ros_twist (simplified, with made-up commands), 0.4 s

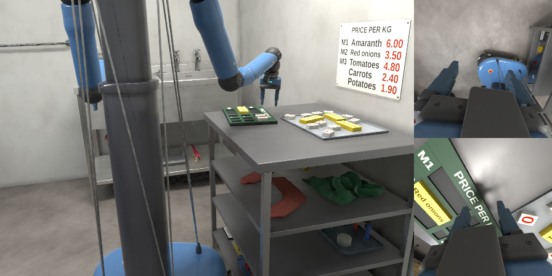R 465 -502 886, 10 4 -99, -19 -98 -6, 54. L 449 293 883, 0 0 -100, 0 -100 0, 94. Base. Camera -1142 -297 1216, 95 6 -30, 5 -100 -3

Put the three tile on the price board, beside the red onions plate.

right_twist: {linear: {x: -0.082, y: -0.250, z: 0.001}, angular: {x: -0.10, y: -0.16, z: -0.63}}
right_gripper: {position: 0.054}
left_twist: {linear: {x: 0.000, y: 0.000, z: 0.000}, angular: {x: 0.00, y: 0.00, z: 0.00}}
left_gripper: {position: 0.094}
cmd_vel: {linear: {x: 0.000, y: 0.000}, angular: {z: 0.000}}
